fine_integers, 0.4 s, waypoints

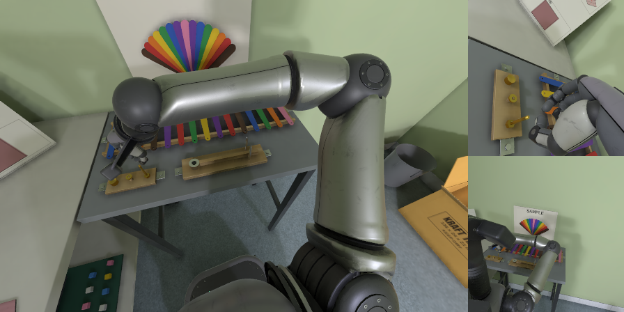R 413 105 82, 4 4 -100, 72 69 6, 1, tips 15 29 90, 15 49 91, 5 37 62, -8 34 55. Base. Camera 121 -27 390, 58 -21 -79, -34 -94 0
41278,10547,8228,12328,28688,851,146,1485,2881,8965,1531,4913,9079,532,3662,6190,-847,3376,5506,0,0,0

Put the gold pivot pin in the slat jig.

41506,10864,7239,9683,29654,1059,466,1499,2689,9008,1488,5184,9121,528,3662,6294,-848,3313,5526,0,0,0
